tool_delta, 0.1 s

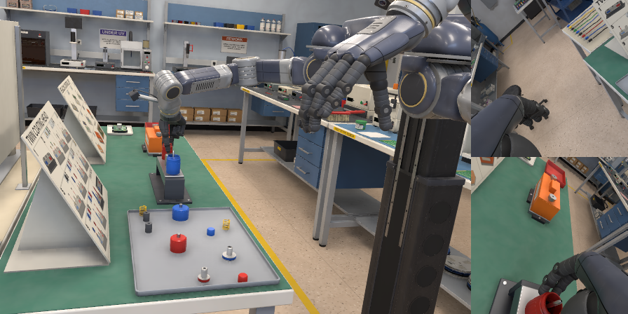R -194 339 1328, 0 100 0, 2 0 100, 22, tips 6 28 123, 25 63 125, 6 67 125, -10 43 56, -22 41 51. L 153 87 552, 0 100 0, 96 0 27, 96, tips 15 12 123, 21 -106 124, 4 -106 125, -13 -107 122, -28 -104 102. Base. Camera 1314, 2 26 97, 100 -8 0

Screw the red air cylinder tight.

R497500500500500525484t519527490i496488496m499484494r500500500l501499501 L499501500 B500500500
